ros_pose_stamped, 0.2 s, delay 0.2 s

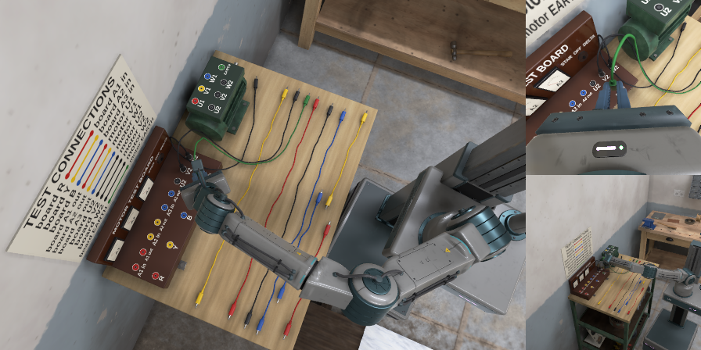R 263 -682 156, -39 -53 -75, -82 58 1, 11. Base. Camera 440 -411 1171, -25 -12 -96, -49 87 2
pose: {position: {x: 0.2632, y: -0.6815, z: 0.1559}, orientation: {x: 0.431, y: -0.831, z: 0.159, w: 0.314}}
gripper: {position: 0.0111}
base: {forward: 0.0000, left: 0.0000, turn_left: 0.000}

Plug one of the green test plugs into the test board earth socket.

pose: {position: {x: 0.2478, y: -0.6933, z: 0.1036}, orientation: {x: 0.443, y: -0.804, z: 0.191, w: 0.348}}
gripper: {position: 0.0060}
base: {forward: 0.0002, left: 0.0000, turn_left: 0.000}
